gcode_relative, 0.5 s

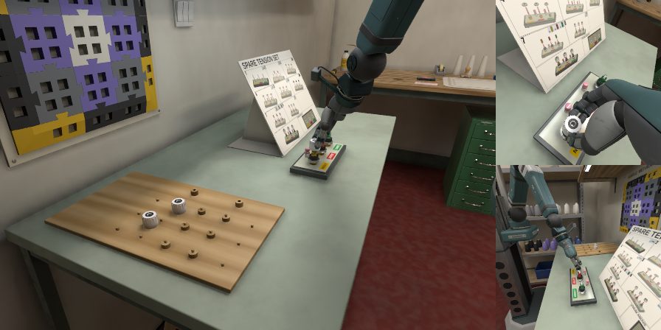R 422 -388 83, 35 25 -90, 5 -97 -25, 20, tips 9 30 123, 24 65 125, 6 66 125. Base. Camera 316 395 375, 32 -85 -42, -93 -36 0

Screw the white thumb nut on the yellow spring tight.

G91 G1 X0.0 Y0.0 Z0.0 A0.0 B0.0 C0.0 S37.3
M100 (thumb) 1.6 -11.4 1.3
M100 (index) -0.3 10.5 0.7
M100 (middle) 0.2 8.6 0.6
M100 (base) 0.1 0.0 0.0
